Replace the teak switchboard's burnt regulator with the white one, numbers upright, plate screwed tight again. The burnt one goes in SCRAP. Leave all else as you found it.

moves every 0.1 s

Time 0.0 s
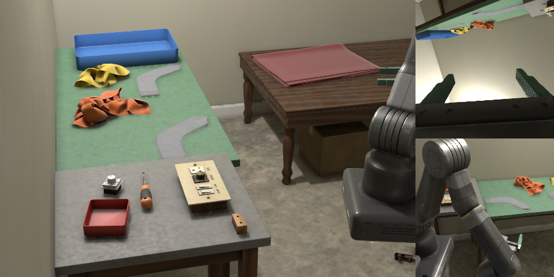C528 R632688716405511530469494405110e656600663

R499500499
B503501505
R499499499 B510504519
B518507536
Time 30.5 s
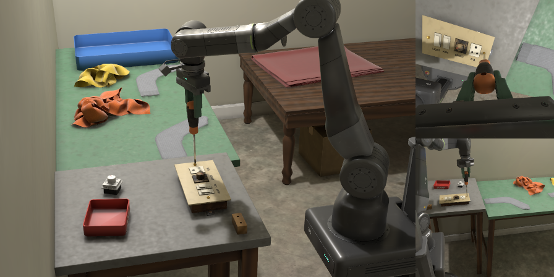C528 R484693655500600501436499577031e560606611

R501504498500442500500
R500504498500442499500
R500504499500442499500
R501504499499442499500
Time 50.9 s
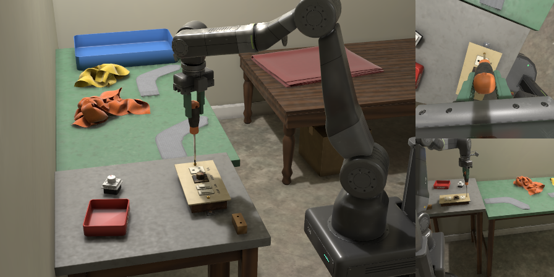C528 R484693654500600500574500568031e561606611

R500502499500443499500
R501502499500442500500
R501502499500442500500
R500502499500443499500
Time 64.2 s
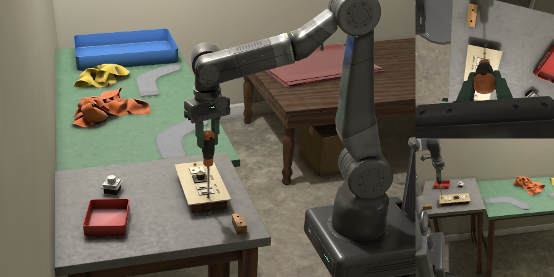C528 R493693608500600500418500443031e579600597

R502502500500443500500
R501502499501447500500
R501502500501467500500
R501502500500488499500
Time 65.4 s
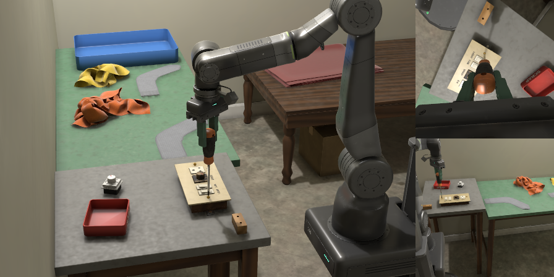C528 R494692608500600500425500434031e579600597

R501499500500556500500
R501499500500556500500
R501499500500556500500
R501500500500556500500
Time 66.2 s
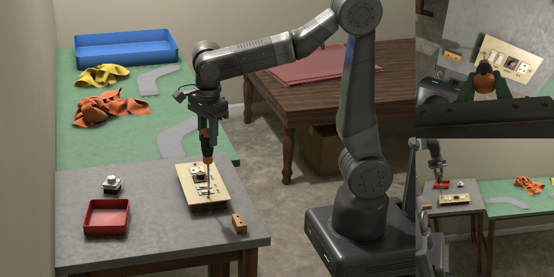C528 R494692609500600500446500584031e580600597

R501500500499557500500
R501500500499556500500
R501499500500556500500
R501499500500556500500
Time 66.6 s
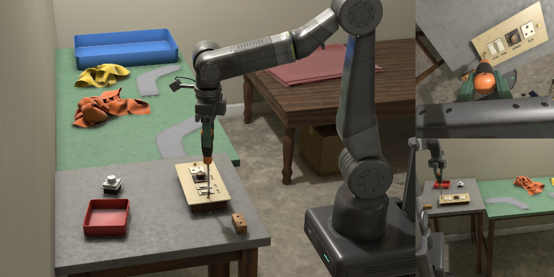C528 R494692609500600500529500596031e580600597

R501499500500556500500
R501499500500556500500
R501500499500556500500
R501500499500556500500
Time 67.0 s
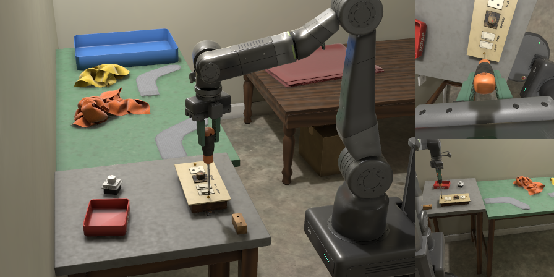C528 R494692609500600500592500540031e580600597

R500499499500557500500
R500500500500553500500
R501503500500532500500
R501505500500507500500
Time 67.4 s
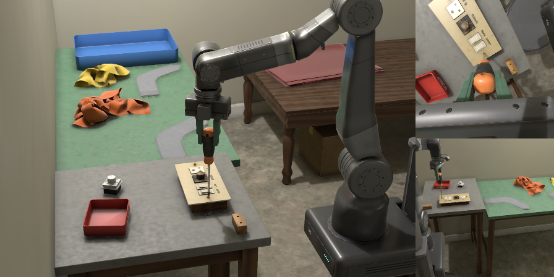C528 R494693608500600500596500471031e579600597

R501504500500478501500
R501502500500454500500
R501502500500444500500
R500502500500443500500
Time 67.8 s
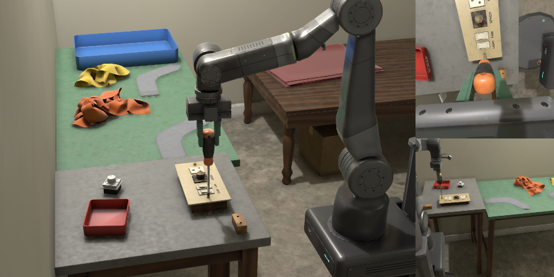C528 R494693608499600500597501526031e580600597

R500502500500443500500
R500502500500442500500
R501502500500442500500
R501502500500443500500
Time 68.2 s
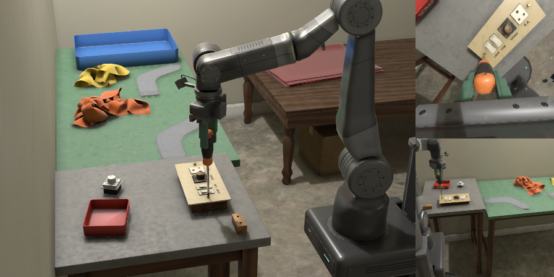C528 R494693609499600500542500591031e579600597

R500502500500443499500
R500502500500442499500
R501502499500442500500
R501502499500443500500
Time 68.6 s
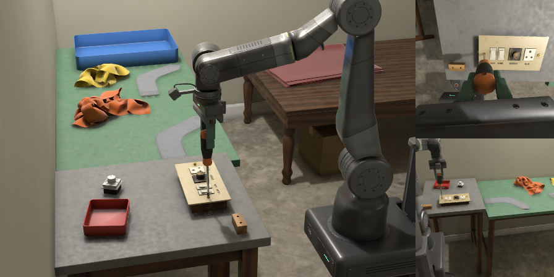C528 R494693609499600500458500591031e579600597

R501502499500443499500
R501502500500442499500
R501502499500442500500
R501502499500442500500
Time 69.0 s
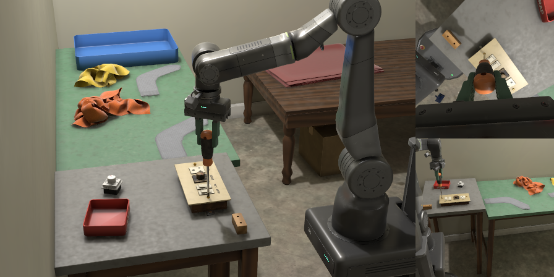C528 R493693609500600500404500527031e579600597

R501502499500442499500
R501502500500443499500
R501502500500443500500
R502502499500442500500
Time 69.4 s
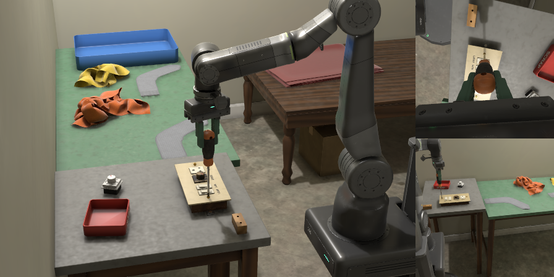C528 R493693608500600499417500444031e579600597

R501502499501442500500
R501502500501446500500
R501502500500467500500
R501502500500488500500
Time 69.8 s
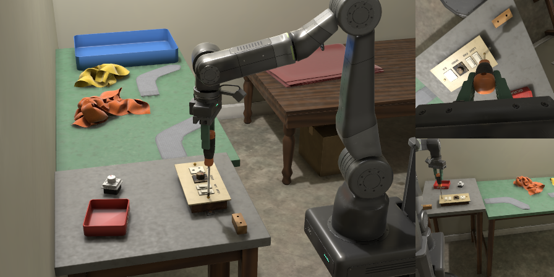C528 R494693608500600500474500403031e579600597

hold
hold
R501498500500502500500
R501495500500507500500
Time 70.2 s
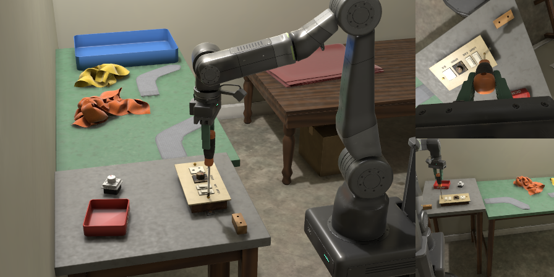C528 R494693608500600500475500403031e579600597

R501495500500526500500
R500497501500546500500
R500499501500554500500
R500500500500556500500
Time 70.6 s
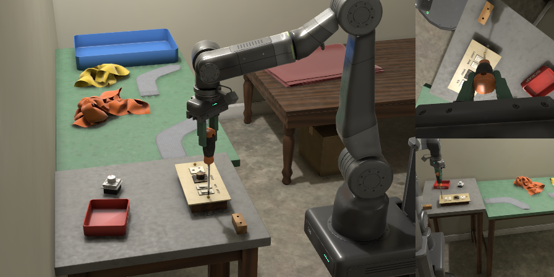C528 R494692608500600500425500433031e579600597

R500499500500556500500
R501499500500556500500
R501499500500556500500
R501499500500556500500
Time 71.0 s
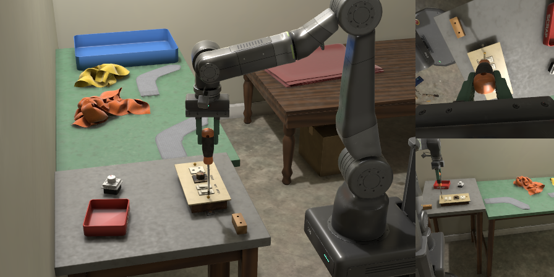C528 R494692608500600500401500513031e579600597

R501500500500556500500
R501500501500556500500
R501499501499556500500
R501499500499557500500
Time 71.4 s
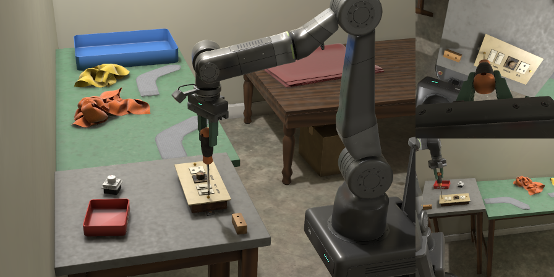C528 R494692609500600500446500584031e579600597

R501499499500557500500
R501500499500556500500
R501500500500556500500
R501499500500556500500
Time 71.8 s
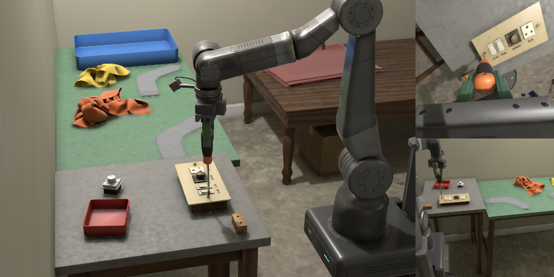C528 R494692609500600500529500596031e580600597

R501499500500556500500
R501499500500556500500
R501500499500556500500
R501500499500556500500
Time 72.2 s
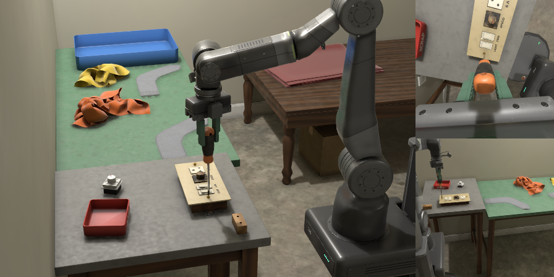C528 R494692608500600500592500540031e580600597

R501499500500557500500
R500500500500553500500
R500503499500532501500
R501505499500507501500
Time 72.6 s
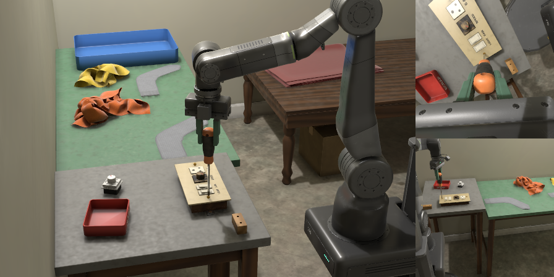C528 R494693608500600500596500471031e580600597

R501503500500478500500
R501502501500454500500
R501502501500445500500
R501502500500443500500
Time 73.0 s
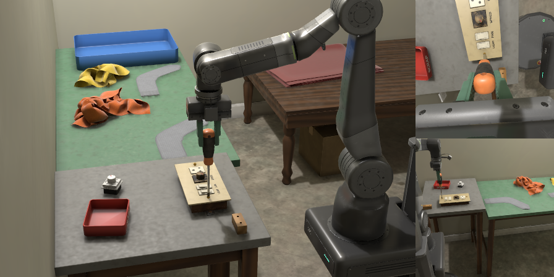C528 R494693609499600500597501526031e580600597

R500502500500443500500
R500502500500443500500
R500502500500443500500
R500502500500443500500
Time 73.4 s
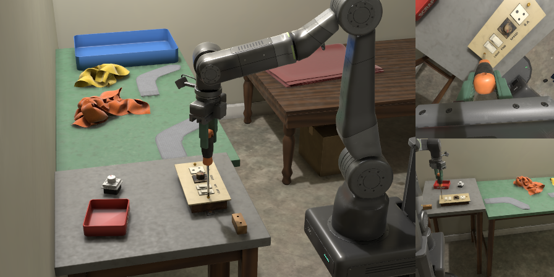C528 R494693609499600500542501591031e579600597

R500502500500443500500
R500502499500442500500
R501502499500442500500
R501502499500443500500
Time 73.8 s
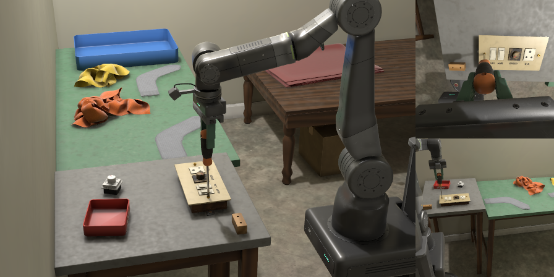C528 R494693609500600500458500591031e579600597

R501502499500443500500
R500502499500443499500
R500502499500443499500
R501502499500443500500
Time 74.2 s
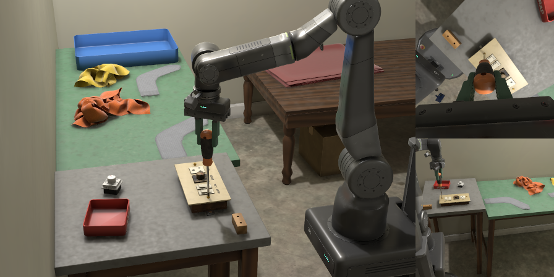C528 R493693609500600500404500527031e579600597

R502502499500443500500
R501502499500442500500
R501502500500442499500
R501502500500443499500
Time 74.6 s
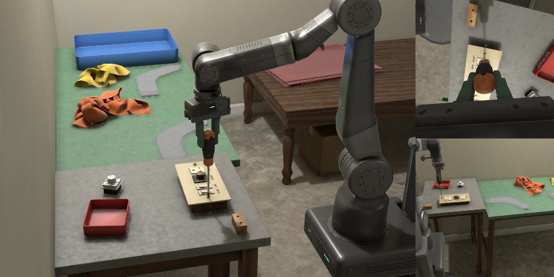C528 R493693608500600500418500443031e579600597

R501502500500443500500
R502502499501447500500
R501502499501467500500
R501502500500488499500
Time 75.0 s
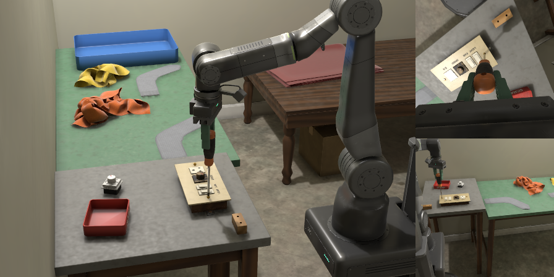C528 R494693608500600501475500403031e579600597

hold
R501502500500500500500
hold
hold
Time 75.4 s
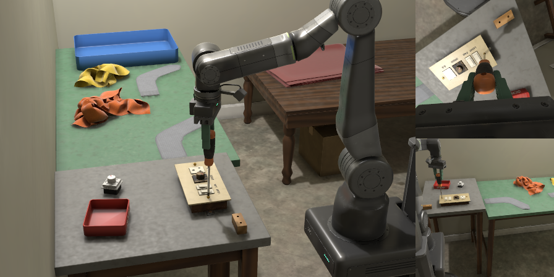C528 R494693608500600500477500403031e579600597

R501498500500502500500
R501495500500507500500
R501495501500526500500
R500497501500546500500
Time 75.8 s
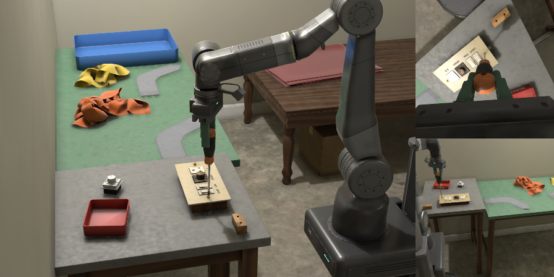C528 R494692608500600500459500409031e580600597

R500499500500555500500
R500500500500556500500
R500499500500556500500
R501499500500556500500
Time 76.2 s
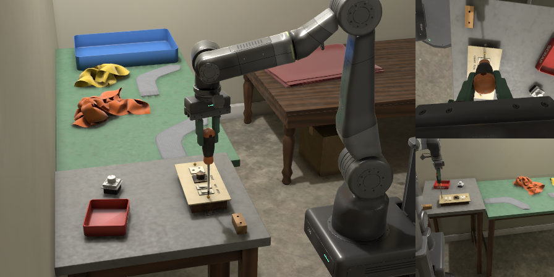C528 R493692608500600500404500471031e579600597

R501500500500556500500
R501500500500556500500
R501499501500556500500
R501499501500556500500
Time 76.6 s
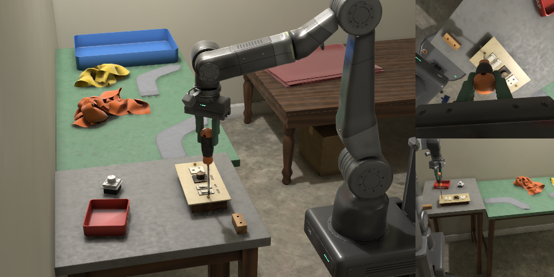C528 R494692609500600500416500554031e579600597

R501499500499556500500
R501499499499557500500
R501499500500557500500
R501500500500556500500
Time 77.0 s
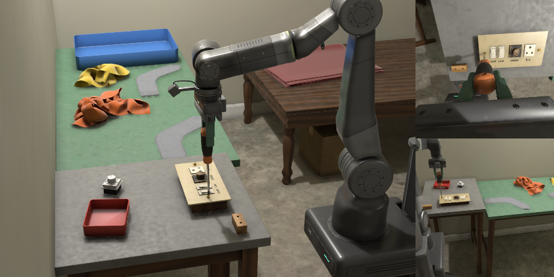C528 R494692609500600500487500599031e580600597

R501500500500556500500
R501499500500556500500
R501499499500556500500
R501500499500556500500
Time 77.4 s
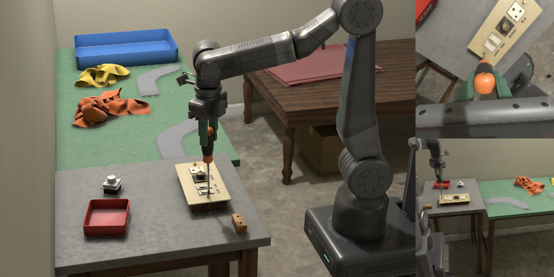C528 R494692609500600500566500575031e580600597

R501500499500556500500
R501499500500556500500
R501499500500557500500
R500500500500553500500
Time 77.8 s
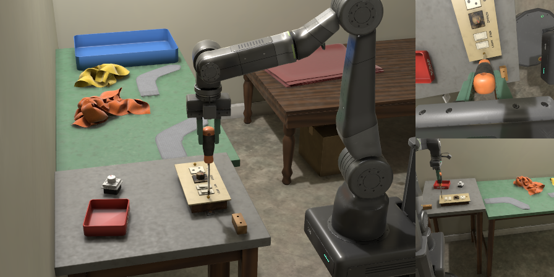C528 R494692608500600500600500498031e580600597

R500503499500532500500
R501505500500507501500
R501504500500478501500
R501501500500454500500
